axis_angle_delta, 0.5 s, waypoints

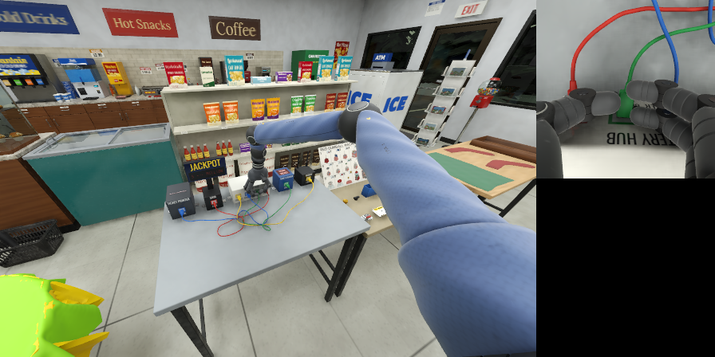R 933 -161 51, 0 5 -100, -16 99 4, 7, tips 0 -17 158, 15 10 159, -15 16 159. Base. Head -14 33. Camera 142 -27 686, 81 -20 -55, -24 -97 0

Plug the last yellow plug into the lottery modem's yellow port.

position: -0.3 -0.1 -0.1; rotation: -0.26 0.62 -0.74 1.3; gripper: 0.9; thumb: 0.0 -0.2 0.0; index: 0.0 0.2 0.0; middle: 0.0 0.2 0.0
base: 0.0 0.0 0.1
